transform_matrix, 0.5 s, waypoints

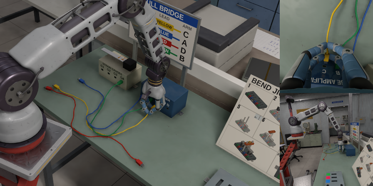R 667 -223 54, 0 1 -100, 9 100 1, 0, tips 19 -2 147, 18 8 147, -18 13 146, -18 -12 145. Base. Camera -463 -612 1141, 71 28 -64, 42 -91 6
matrix: -0.996 0.093 -0.005 0.667 0.093 0.996 0.006 -0.223 0.005 0.006 -1.000 0.054; gripper: 0.000; thumb: 0.019 -0.002 0.147; index: 0.018 0.008 0.147; middle: -0.018 0.013 0.146; ring: -0.018 -0.012 0.145
base: 0.000 0.000 0.000

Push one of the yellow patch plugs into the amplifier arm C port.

matrix: -0.993 0.117 0.003 0.674 0.117 0.993 0.002 -0.224 -0.003 0.002 -1.000 0.053; thumb: 0.019 0.028 0.124; index: 0.018 -0.035 0.114; middle: -0.018 -0.028 0.118; ring: -0.018 0.028 0.118
